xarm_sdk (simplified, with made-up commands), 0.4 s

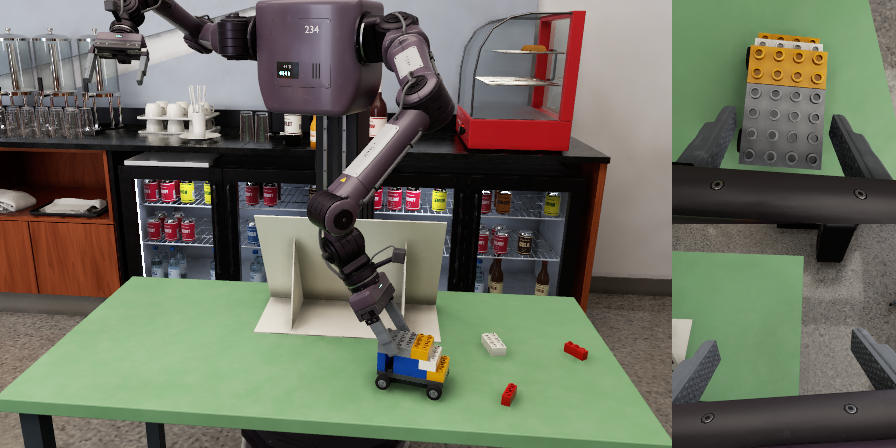R 345 -395 545, 60 28 -75, 46 -89 4, 110. L 455 384 89, -7 53 -84, 99 11 -1, 78. Base. Camera 1428 722 633, -86 -42 -29, -44 90 1
right.set_servo_cartesian([345.4, -395.2, 545.4, 177.0, -41.3, 29.2])
right.set_gripper_position(850)
left.set_servo_cartesian([455.4, 384.5, 89.3, -179.4, -32.3, 96.1])
left.set_gripper_position(600)
base.move(0.0, 0.0, 0.0)

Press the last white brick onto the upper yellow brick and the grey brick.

right.set_servo_cartesian([345.1, -394.9, 545.0, 176.9, -41.3, 29.3])
left.set_servo_cartesian([455.3, 384.5, 97.9, -179.4, -32.4, 96.0])
base.move(-0.1, 0.0, 0.0)
